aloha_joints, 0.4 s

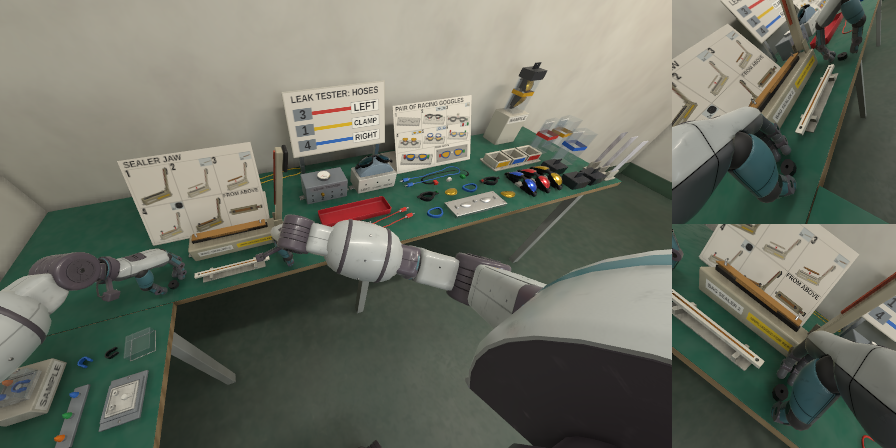R joints 47 36 -47 110 14 -78 55, 671 -132 28, 0 1 -100, 100 -7 0, 40, tips 21 26 153, 34 87 155, 9 86 154. L joints 74 49 -71 86 81 -44 -23, 757 220 31, 0 0 -100, -61 79 0, 36, tips 21 -30 154, 33 -87 155, 9 -86 155. Torso joints 492. Base. Camera 177 -40 706, 58 -34 -74, -50 -86 0
[1.295, 0.851, -1.236, 1.509, 1.407, -0.768, -0.407, 0.31, 0.021, -0.030, 0.154, 0.033, -0.087, 0.155, 0.009, -0.086, 0.155, 0.827, 0.623, -0.816, 1.929, 0.239, -1.361, 0.964, 0.34, 0.021, 0.026, 0.153, 0.034, 0.087, 0.155, 0.009, 0.086, 0.154, 0.492, 0.000, 0.000, 0.000]

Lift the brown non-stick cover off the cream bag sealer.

[1.369, 0.886, -1.222, 1.649, 1.227, -0.844, -0.034, 0.44, 0.021, -0.022, 0.154, 0.033, -0.095, 0.155, 0.009, -0.095, 0.155, 0.857, 0.613, -0.793, 1.980, 0.241, -1.476, 1.009, 0.36, 0.021, 0.027, 0.153, 0.034, 0.090, 0.155, 0.009, 0.089, 0.154, 0.492, 0.000, 0.000, 0.000]
